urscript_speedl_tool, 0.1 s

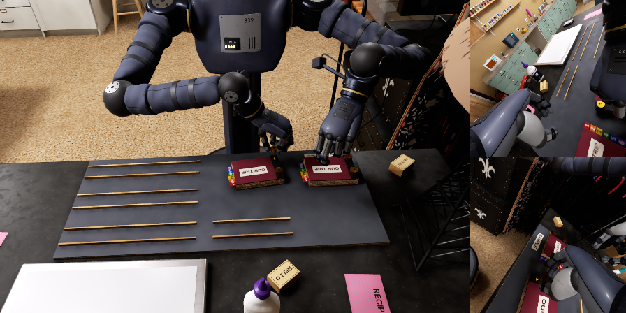R 85 647 739, -1 100 0, 100 1 -5, 13, tips 15 32 124, 23 60 125, 6 59 125, -10 41 59, -21 40 54. L 196 571 624, 0 100 0, 58 0 81, 26, tips 15 -27 124, 23 -67 125, 6 -68 125, -10 -40 66, -21 -39 60. Base. Camera 1491, -2 68 74, 100 4 0

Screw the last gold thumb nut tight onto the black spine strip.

speedl(in_tool([0.000, 0.000, 0.000, 0.00, 0.00, 0.00]), a=5) # right
rq_move(255) # right
set_thumb([0.010, 0.042, -0.021]) # right
set_index([-0.001, -0.026, -0.011]) # right
set_middle([0.000, -0.017, -0.011]) # right
set_ring([0.001, 0.012, -0.016]) # right
set_little([-0.005, 0.010, -0.011]) # right
speedl(in_tool([0.000, 0.000, 0.000, 0.00, 0.00, 0.00]), a=5) # left
rq_move(186) # left
set_thumb([0.000, 0.000, 0.000]) # left
set_index([0.000, 0.000, 0.000]) # left
set_middle([0.000, 0.000, 0.000]) # left
set_ring([0.000, 0.000, 0.000]) # left
set_little([0.000, 0.000, 0.000]) # left
set_base([0.000, 0.000, 0.00])
